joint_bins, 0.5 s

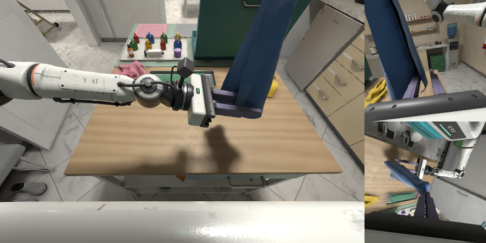R joints 114 49 -62 87 -52 98 -125, 424 -153 1296, 13 64 -76, -12 77 63, 3. L joints 87 27 -102 113 -31 3 -67, 372 -179 1045, 1 -98 -21, -100 -1 0, 30. Torso joints 351. Base. Head 0 55. Camera 142 0 1309, 57 0 -82, 0 -100 0

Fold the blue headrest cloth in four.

128 128 128 128 128 128 128 11 126 130 129 129 127 129 127 54 128 128 128 128 128 128
